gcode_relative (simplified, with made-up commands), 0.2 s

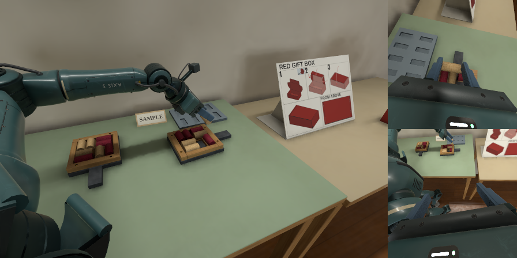R 249 -283 1215, 35 70 -62, 92 -37 10, 110. L 562 316 954, 64 -34 -69, -53 -85 -8, 45. Base. Head 34 34. Camera 102 50 1248, 68 47 -56, 57 -82 0

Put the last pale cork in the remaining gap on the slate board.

T2 G91 G1 X-37.2 Y-9.1 Z-8.3 A0.8 B-0.6 C0.5 S39.1
